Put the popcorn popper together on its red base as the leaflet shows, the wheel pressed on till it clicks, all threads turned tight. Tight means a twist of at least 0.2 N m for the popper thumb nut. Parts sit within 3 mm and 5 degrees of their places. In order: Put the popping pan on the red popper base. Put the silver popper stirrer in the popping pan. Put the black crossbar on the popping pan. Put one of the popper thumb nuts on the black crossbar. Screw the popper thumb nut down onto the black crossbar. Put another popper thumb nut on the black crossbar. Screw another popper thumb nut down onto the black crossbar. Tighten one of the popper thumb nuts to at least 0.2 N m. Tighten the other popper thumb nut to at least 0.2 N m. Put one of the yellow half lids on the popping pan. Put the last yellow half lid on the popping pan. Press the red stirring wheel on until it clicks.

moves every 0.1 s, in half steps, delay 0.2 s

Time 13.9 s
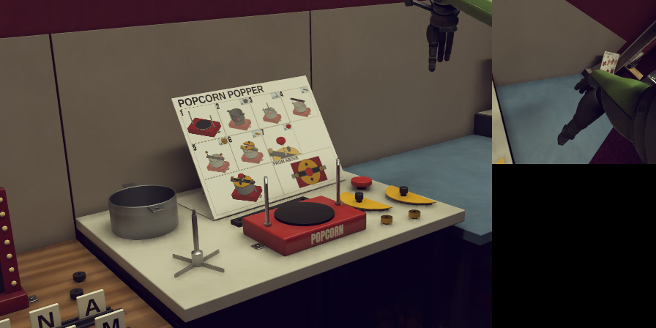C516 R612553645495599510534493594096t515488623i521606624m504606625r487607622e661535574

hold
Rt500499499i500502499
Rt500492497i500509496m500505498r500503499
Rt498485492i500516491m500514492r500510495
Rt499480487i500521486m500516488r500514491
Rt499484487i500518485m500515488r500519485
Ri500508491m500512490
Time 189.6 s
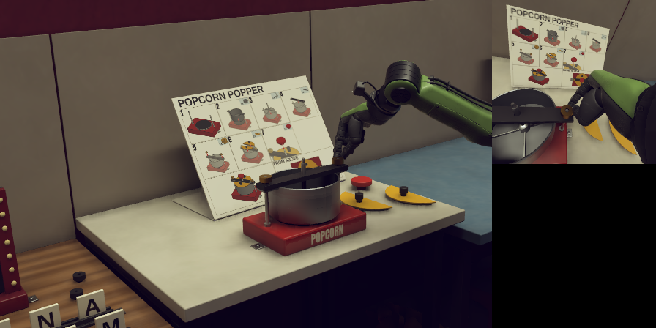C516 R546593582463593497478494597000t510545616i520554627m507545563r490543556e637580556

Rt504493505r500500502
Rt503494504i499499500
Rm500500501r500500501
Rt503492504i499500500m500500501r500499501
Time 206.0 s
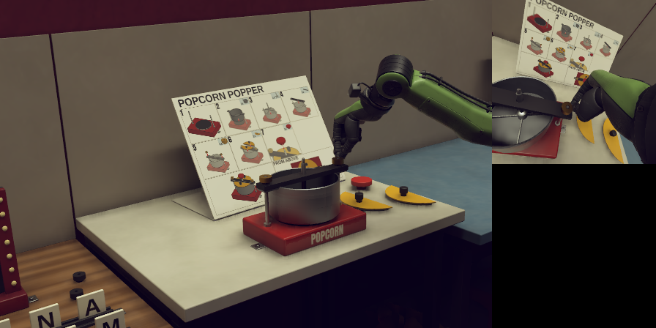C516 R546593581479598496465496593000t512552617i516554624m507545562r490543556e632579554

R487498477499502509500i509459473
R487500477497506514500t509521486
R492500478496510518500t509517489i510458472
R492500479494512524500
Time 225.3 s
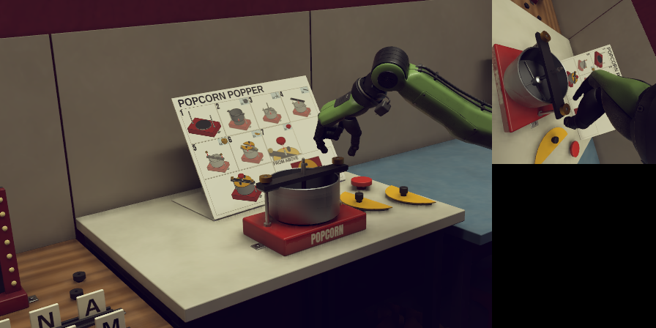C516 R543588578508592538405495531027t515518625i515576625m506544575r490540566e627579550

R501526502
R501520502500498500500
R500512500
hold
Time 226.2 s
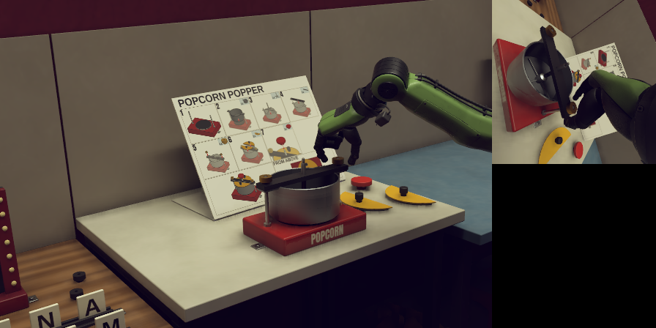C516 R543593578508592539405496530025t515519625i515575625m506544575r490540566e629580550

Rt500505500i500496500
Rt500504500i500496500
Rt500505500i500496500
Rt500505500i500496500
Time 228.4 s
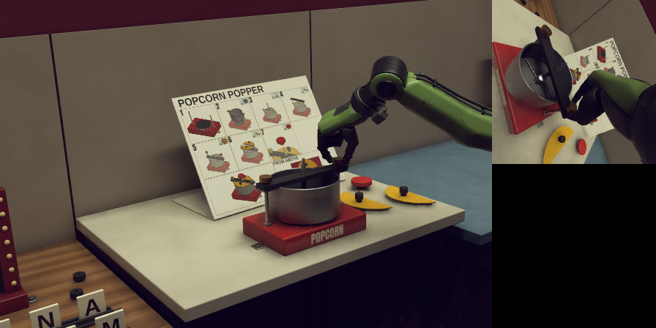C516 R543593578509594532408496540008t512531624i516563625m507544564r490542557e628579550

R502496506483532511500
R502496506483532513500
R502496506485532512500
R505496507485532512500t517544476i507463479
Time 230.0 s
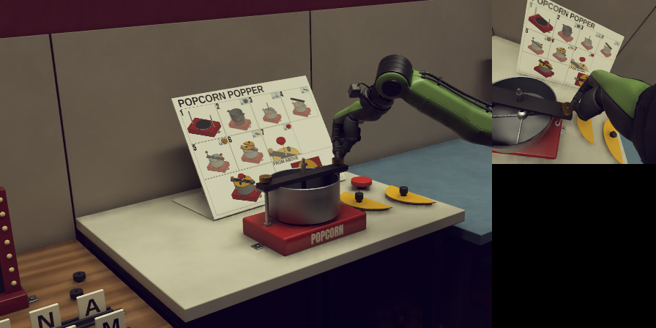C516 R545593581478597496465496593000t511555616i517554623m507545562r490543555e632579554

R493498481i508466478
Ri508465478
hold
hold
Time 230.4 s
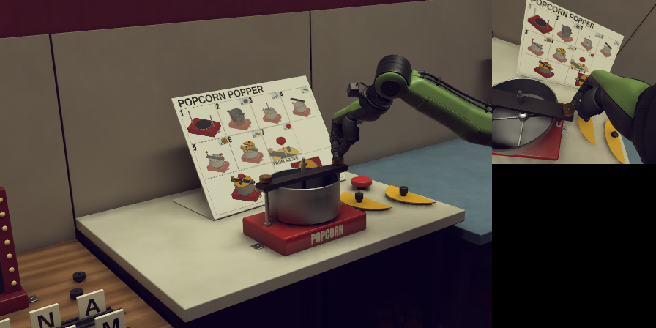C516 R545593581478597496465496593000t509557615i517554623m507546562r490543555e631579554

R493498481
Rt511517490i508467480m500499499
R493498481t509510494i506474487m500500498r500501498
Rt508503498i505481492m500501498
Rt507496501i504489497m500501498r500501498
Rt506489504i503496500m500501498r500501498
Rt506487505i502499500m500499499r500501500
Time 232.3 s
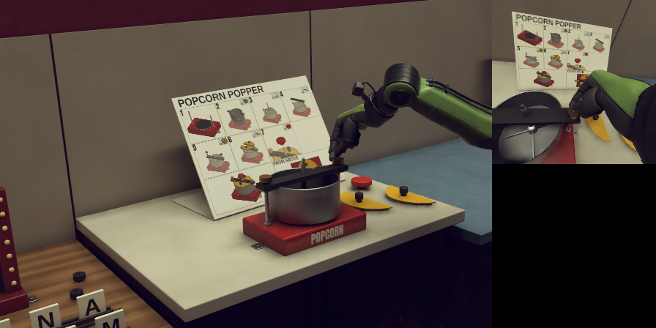C516 R542593580458591495478495597000t510560614i518552623m506547562r490543556e637581555

Rt509517488
Rt509516488i508470478
R504494494500500500500t508514490i508471479m500499500r500501499
Rt507508496i507478486m500500498r500501498
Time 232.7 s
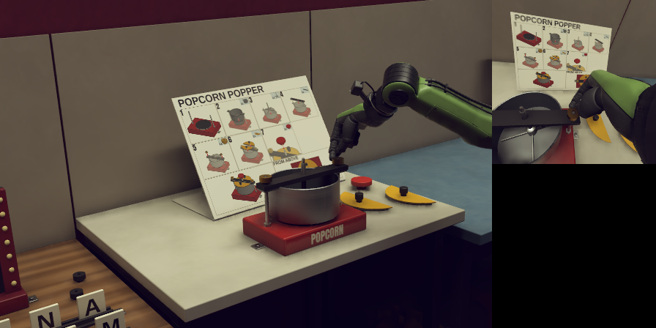C516 R542593581458591495478495598000t509559614i518550623m506547562r490543556e637581555

R505494492t506501501i505487492m500501498
Rt505494505i504495497m500501498r499501498
Rt504487506i503502500m500501498r499501498
Rt504483507i502508502m500499499r500501499
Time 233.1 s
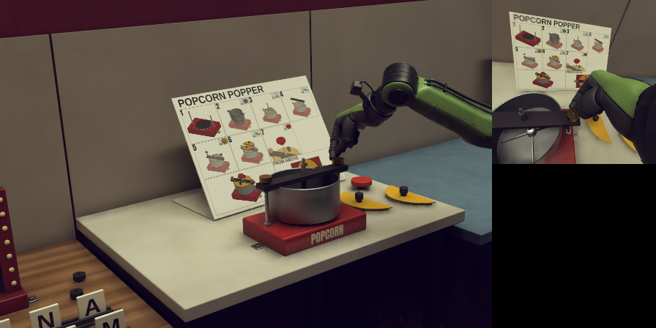C516 R542593581458591496479495598000t508557615i517549622m506548562r490544554e636581555

Ri499509503m500498502r500499502
Rt501485506m500497504r500499504
R498500501500500500500i500506503m500498505r500498505
Rm500499504r500499504
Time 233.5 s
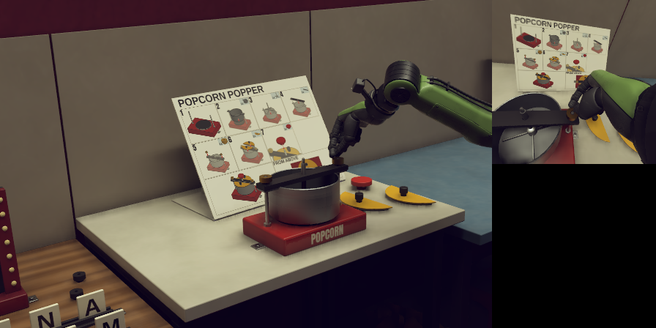C516 R543591581458590496479495598000t510553617i520551622m506547561r490544554e637581555

Rm500499503
hold
R500504494t501489504m500500501r500499501
Ri501500500
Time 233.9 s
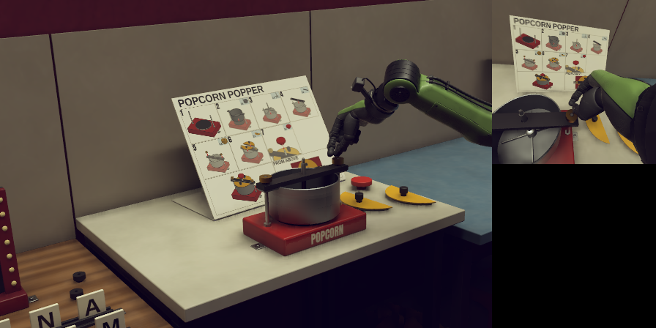C516 R543591581457590496479494598000t511550619i520557625m506544567r490542560e636580556

Rt501487504i500502500m500500501r500500501
Rt501477506i499510501m500500504r500500503
Rt501469506i499517501m500500506r500499505
Rt501468505i499517500m500500505r500499505
Rt502464505i498510500m500500503
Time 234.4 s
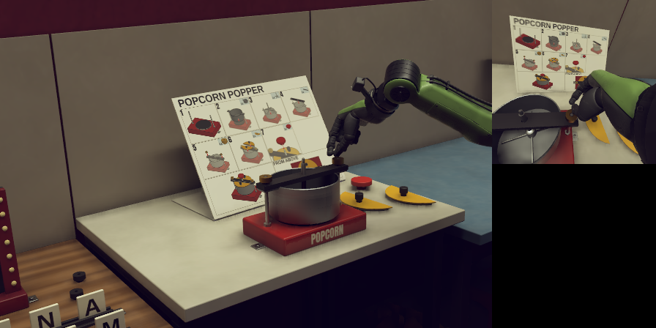C516 R543591582457590496479494598000t512548619i520563626m506544570r490541562e637580556

Rt503462505
Rt501469502i497500500
Rt501468502
Rt501467502
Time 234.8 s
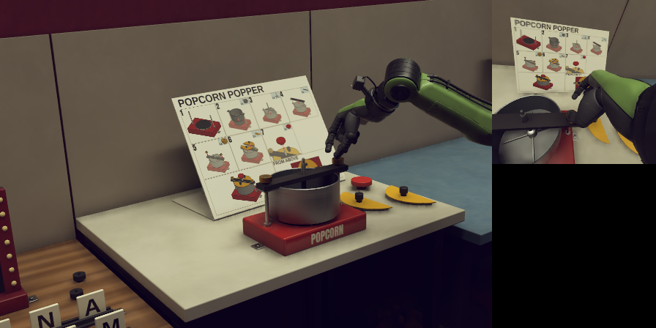C516 R543590581457590496479494598015t516530621i517577626m506544574r490540566e636580556

Rt501466502
Ri499499500
Rt501465501
R498514490t501463501
R499504485500498496500t502461500
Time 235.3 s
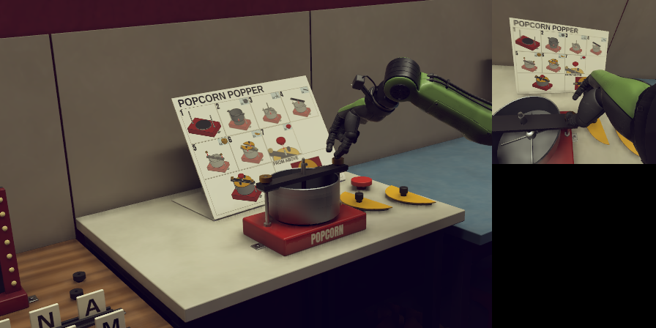C516 R543590582457590496479494598018t516527622i515576626m506544574r490540566e636580556

R500490478500496496500t502460499
R501486480505490492500t500479498
R501488491511482485500t498517501
R504498499515476482500t498526502
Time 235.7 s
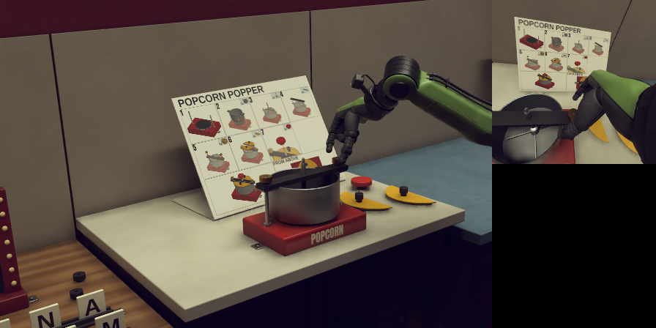C516 R542588579459591496477494597054t518491623i515576626m506544574r490540566e635580555

R501502497515474482500t498521501
R498502494515474482500
R497502493515474482500t500504500
R498502494516474481500
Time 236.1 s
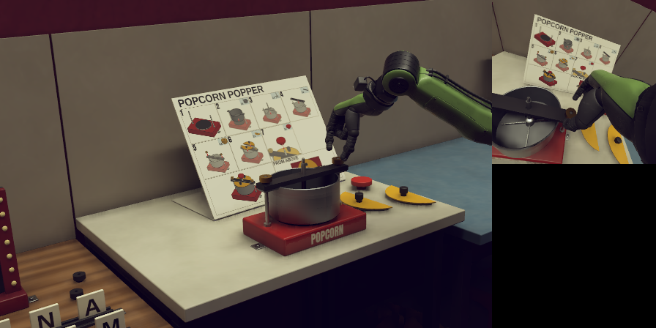C516 R543588578471596500460488591029t515515625i515576626m506544574r490540566e634580555

R498502494516472481500
R498502494516472481500
R498502494515474482500
R498500494515474482500
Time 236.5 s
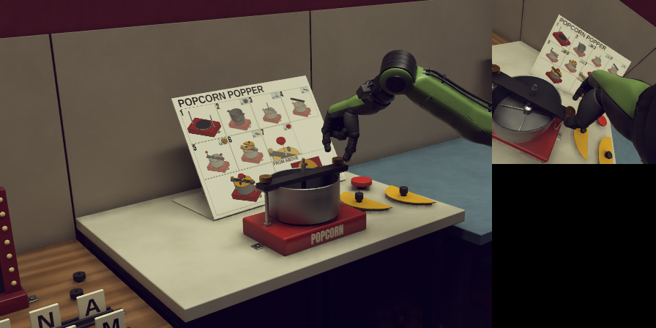C516 R543589578485599508439485578027t515518625i515576626m506544574r490540566e632579553

R499500496516474481500
R499500498516472481500
R499500498516472481500
R499498496515474484500
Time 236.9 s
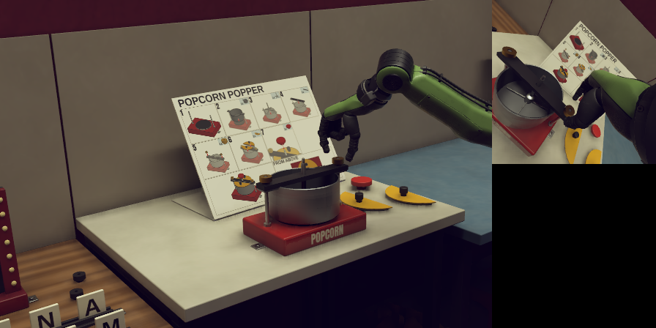C516 R544589577496598518423486563027t515518625i515576626m506544574r490540566e630579552

R499498496515474484500
R497498499515474484500
R497498499515474484500
R497498499513476484500
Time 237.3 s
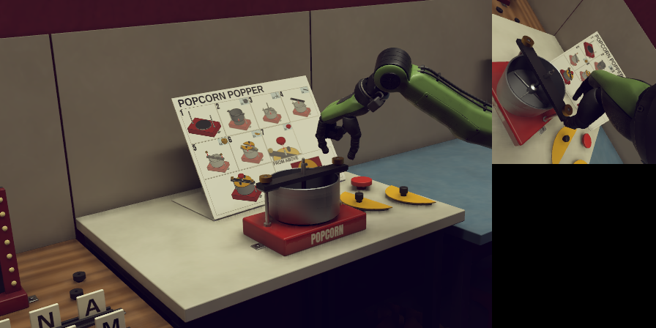C516 R544588577504596529411490545027t515518625i515576626m506544574r490540566e628579551

R499500498512480487500
R500500500509486490500
hold
hold
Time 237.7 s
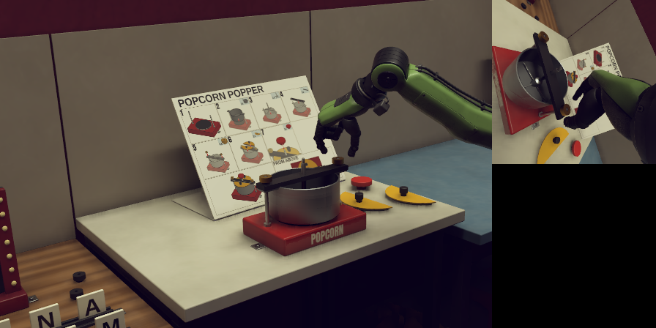C516 R543588578508592538405495531027t515518625i515576626m506544574r490540566e627579550

hold
R500510500
R500520500
R500524500
R500520500500500500500
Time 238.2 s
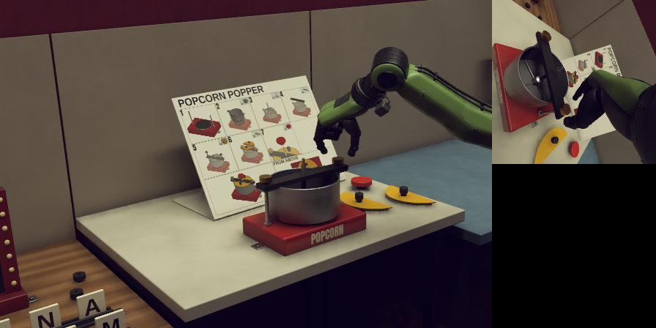C516 R543589578508592539405496530027t515518625i515576626m506544574r490540566e628579550

R500512500
hold
hold
Rt500505500i500495500
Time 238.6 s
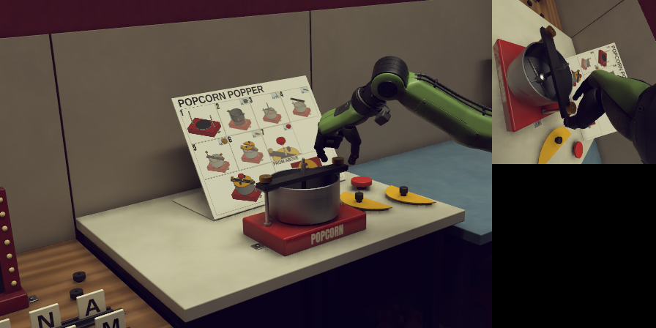C516 R543593578508592538405496530027t515518625i515576626m506544574r490540566e629580550

Ri500494500
Rt500505500i500494500
Rt500506500i500494500
Rt500506500i500494500
Rt500506500i500494500
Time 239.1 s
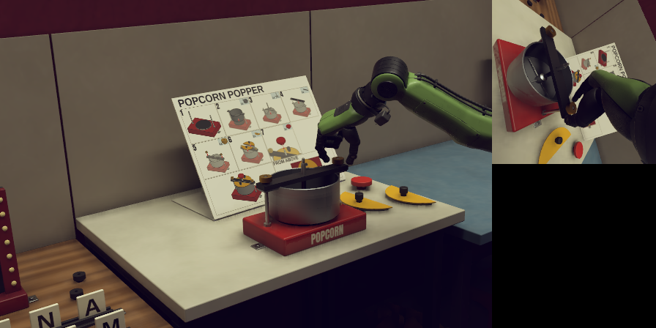C516 R543593578508592538405496530019t515523625i515570626m506544574r490540566e629580550

Rt499506500i500493500
Rt499501499i500495499
Rt501517494i502483494m500500499r500500499
R500500500500500500500t504534485i506468484m500500497r500500497
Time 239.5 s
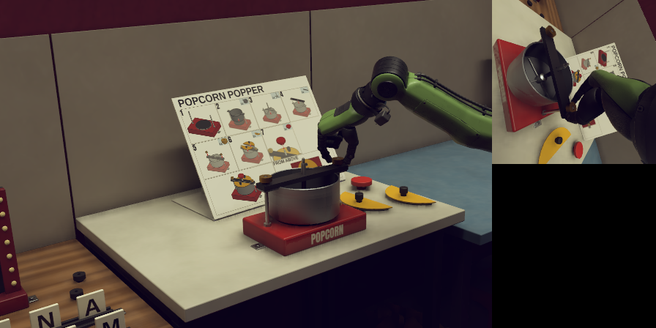C516 R543593578508592538405496530011t515528625i515564626m506544574r490540566e629580550

Rt506545477i509459475
Rm500500497r500500497
Rm500500497r500500497
Rm500500497
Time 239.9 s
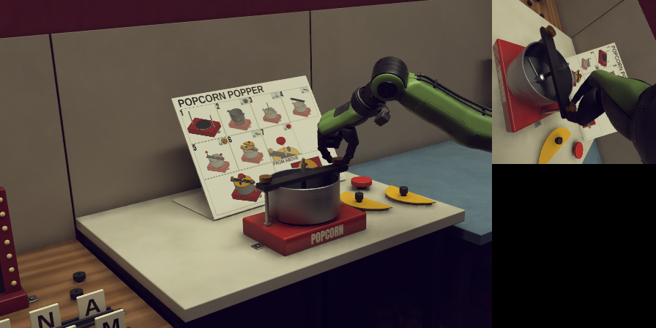C516 R543593578508592538405496530008t514530624i516562625m506544571r490540563e629580550

Rm500500497r500501497
hold
R500498500494508502500t507543477m500500497r500501497
R501498502491516504500
R501498502485522506500i509459476m500500497r500501498
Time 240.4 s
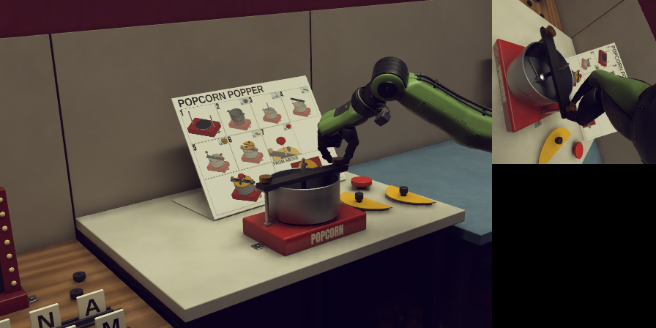C516 R543593578508592538405496531008t514530624i516562625m506544567r490541559e629580550

R501498504484526508500
R501498504482530509500t510543477m500501498r500501499
R502496506483530511500
R504496505483532511500
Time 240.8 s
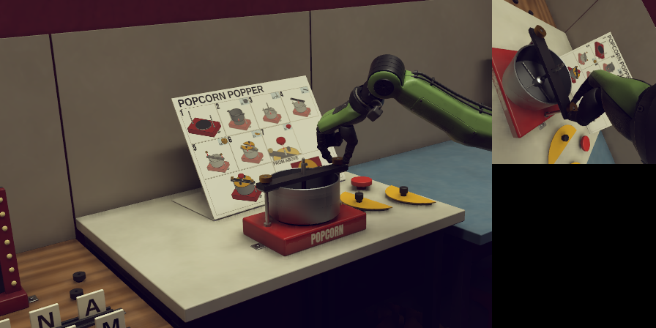C516 R543593578509595528410495544008t511530624i516562625m506544564r490542557e627579550

R504498505483532513500
R504498505485532512500t515543477m500500499
R507496506485532512500t517543477
R507498506486532514500t519543477
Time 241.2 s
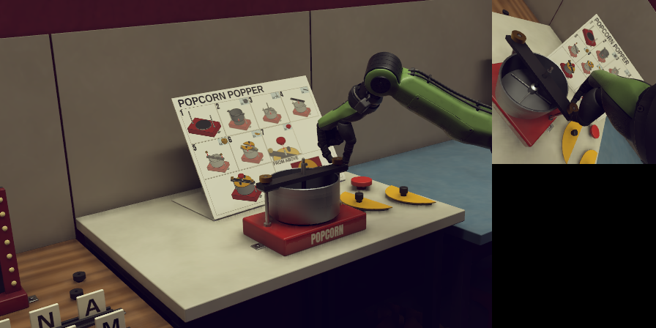C516 R543593578506599514423495563008t507530623i516562625m506545563r490543556e626578550

R508498505487532516500
R508498505487530516500t523543477i508461477
R507498502487530518500
R500498496488528519500
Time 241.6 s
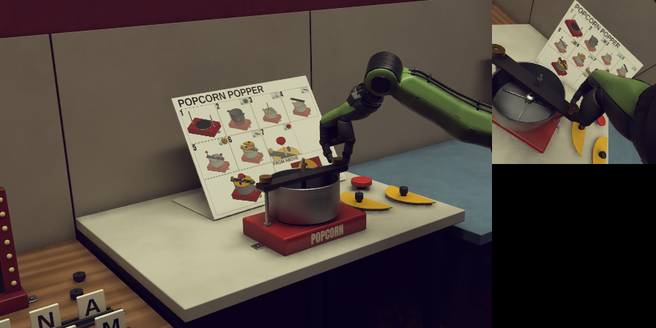C516 R544593579496600503441495581005t506533623i516561625m506545562r490543556e628578552

R498498494490526519500
R489494489492520520500t510533481i508464477
R487496483493514515500t506519489i508465478
R487496481497506510500
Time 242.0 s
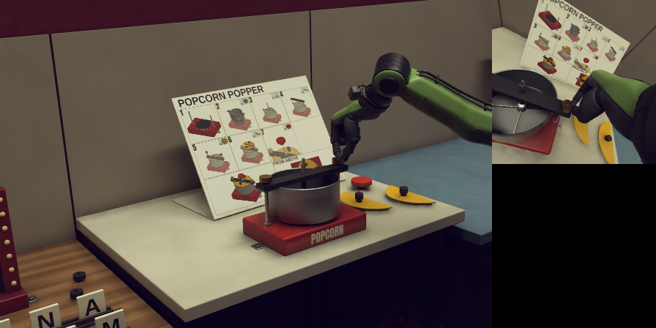C516 R546593581485599497458496591000t514553616i517554623m506545562r490543556e630578553

Rt508519489i508465478
Rt508520487i508464477
R488496479
R490496478500498504500
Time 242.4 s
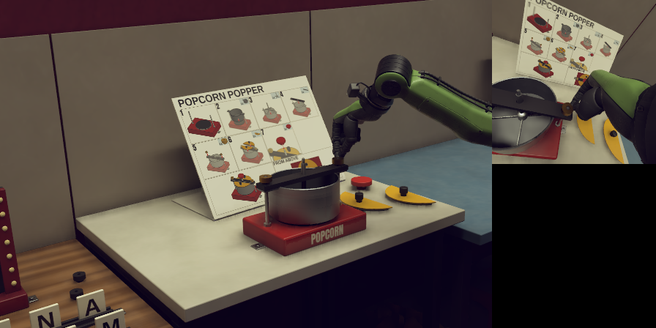C516 R545593581478598496465496593000t511554617i517553623m506545562r490543556e631579554

R492498478499502509500t509517489i508463476
R492498478497506514500
R492498479498504511500
Ri508462475
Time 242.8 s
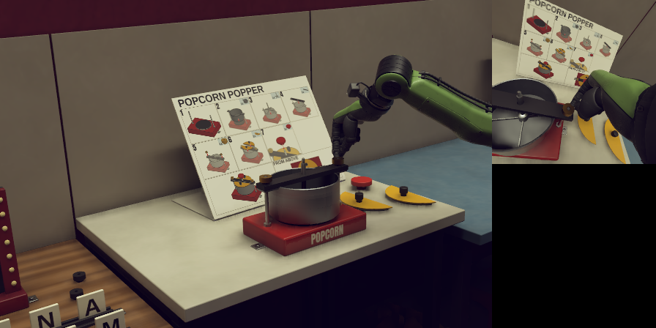C516 R545593581475597496467495594000t509557615i517554624m506546562r490543556e633580554

Rt511517489
R496498491502500499500i508462475
Rt510517488i509462476
Rt510517487
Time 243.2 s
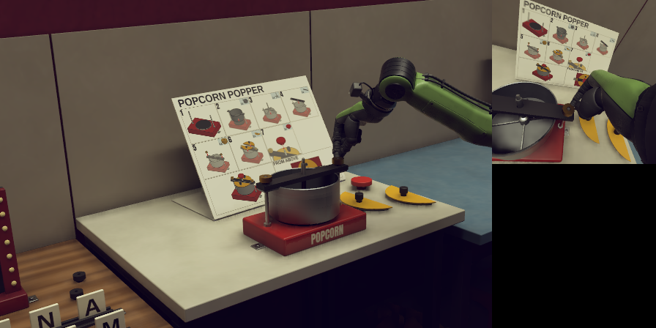C516 R545593581472596496470495595000t509557615i517554624m506546562r490543556e634580554

Ri509466477
R497498486t510517486i510466477
R500498494500500500500t508513490i509470483m500500499r500501498
Rt507506494i507478489m500501498
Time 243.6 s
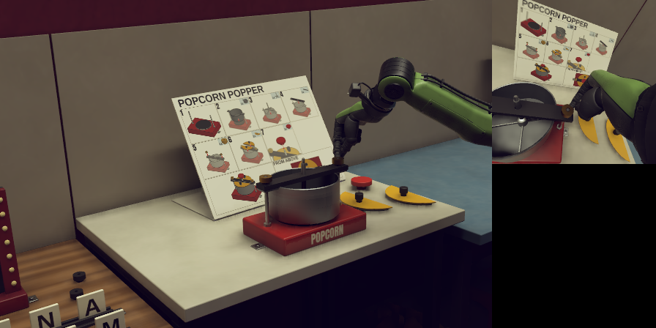C516 R545593582472596497470495595000t508556615i517550623m506546562r490543556e634579555

Rt506500498i504485495m500501498r500501498
Rt505494501i505494499m500501498r500501498
R498498490t504488504i503503502m500501498r500501498
Rt504488504i503505501m500499502r500500501
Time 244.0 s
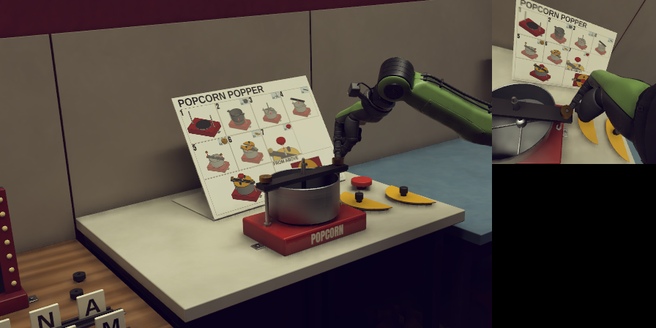C516 R545593582472596497471494596000t508551615i517549625m506547560r490544554e634579555

Ri499503500m500498504r500499503
Rt502493504i499500500m500498506r500498505
R499500498500500500500i499499500m500499505r500498504
Rt503494505i498498500m500499504r500499503
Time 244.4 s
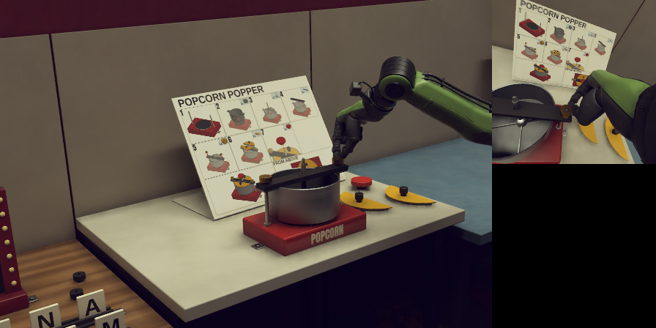C516 R545593582472596497471494596000t510545616i520554626m506545562r490543556e634579555

Rt504495504r500500502
Ri499498499
Rt504495503m500500501
hold
